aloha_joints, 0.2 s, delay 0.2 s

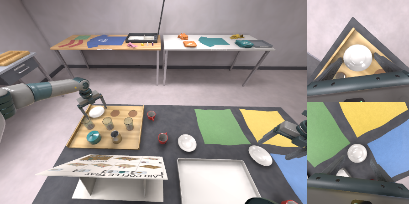R joints 77 103 -96 118 -97 72 -120, 335 -619 113, 0 0 -100, -70 -71 0, 100. L joints 83 43 -109 71 -87 66 -109, 700 385 24, 0 0 -100, 69 -73 0, 128. Torso joints 803. Base. Camera 145 -15 680, 69 -3 -72, -5 -100 -1
[1.453, 0.749, -1.898, 1.231, -1.511, 1.148, -1.904, 1.00, 1.351, 1.800, -1.668, 2.056, -1.686, 1.263, -2.090, 0.78, 0.803, 0.000, 0.000, 0.000]

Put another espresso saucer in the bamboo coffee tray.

[1.546, 0.779, -1.914, 1.295, -1.484, 1.210, -1.882, 1.00, 1.350, 1.800, -1.669, 2.056, -1.687, 1.261, -2.090, 0.78, 0.804, 0.000, 0.000, 0.000]
